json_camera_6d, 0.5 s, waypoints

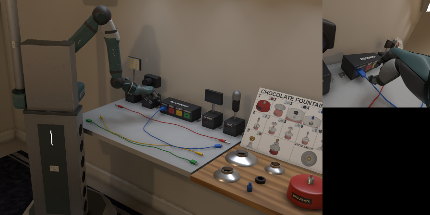R -38 -37 2405, 45 67 59, 89 -25 -39, 19, tips 15 23 124, 15 71 126, 6 44 74. Base. Camera 946, 1 -93 -37
{"arm": {"position": [-0.038, -0.037, 2.405], "rotation": [0.118, -0.701, 0.703, 0.885, -0.247, -0.395], "gripper": 0.019, "thumb": [0.015, 0.023, 0.124], "index": [0.015, 0.071, 0.126], "middle": [0.006, 0.044, 0.074]}, "base": [0.000, 0.000, 0.000]}

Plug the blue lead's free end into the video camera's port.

{"arm": {"position": [-0.052, -0.049, 2.397], "rotation": [-0.159, -0.280, 0.947, 0.891, -0.454, 0.015], "gripper": 0.019, "thumb": [0.015, 0.023, 0.124], "index": [0.015, 0.071, 0.125], "middle": [0.007, 0.044, 0.074]}, "base": [0.000, 0.000, 0.000]}
